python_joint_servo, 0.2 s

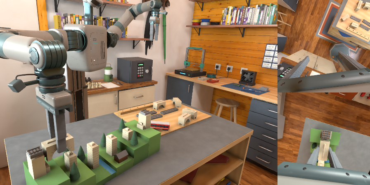R joints 96 85 -99 71 -88 87 -79, 454 -768 153, 1 1 -100, -91 42 -1, 36. L joints -5 123 30 119 -50 92 -140, 388 401 435, 0 0 -100, 0 -100 0, 128. Torso joints 781. Base. Camera 835 -1153 470, -32 90 -29, 94 35 4
right.servo_j([1.671, 1.487, -1.720, 1.244, -1.535, 1.526, -1.380])
right.gripper.move(0.036)
left.servo_j([-0.092, 2.151, 0.523, 2.072, -0.876, 1.609, -2.444])
left.gripper.move(0.128)
torso.move(0.781)
base.move(0.000, 0.000, 0.000)

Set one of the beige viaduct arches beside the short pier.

right.servo_j([1.664, 1.489, -1.723, 1.236, -1.532, 1.516, -1.391])
right.gripper.move(0.025)
